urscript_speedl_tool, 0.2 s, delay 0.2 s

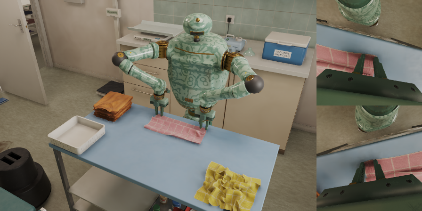R -9 988 1505, 0 100 0, 87 0 -49, 26. L 258 988 1351, 0 100 0, 88 0 -48, 25. Base. Camera 1001, -1 52 85, 100 2 0

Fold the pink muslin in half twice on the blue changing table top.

speedl(in_tool([-0.003, 0.010, -0.005, 0.00, 0.00, 0.00]), a=5) # right
rq_move(213) # right
speedl(in_tool([-0.001, -0.009, -0.005, 0.03, -0.03, -0.01]), a=5) # left
rq_move(214) # left
set_base([0.000, 0.000, 0.00])
